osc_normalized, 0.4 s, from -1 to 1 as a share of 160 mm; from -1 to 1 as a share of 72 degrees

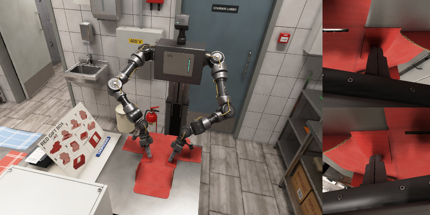R 615 -79 907, 45 39 -81, -89 6 -46, 0. L 611 59 904, 48 -36 -80, 87 13 47, 0. Base. Camera 1516 159 1930, -81 -16 -57, -21 98 4

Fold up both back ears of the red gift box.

[0.004, 0.007, -0.033, 0.000, 0.000, 0.000, 0.91, 0.003, 0.001, -0.001, 0.000, 0.000, 0.000, 0.91, 0.000, 0.000, 0.000]
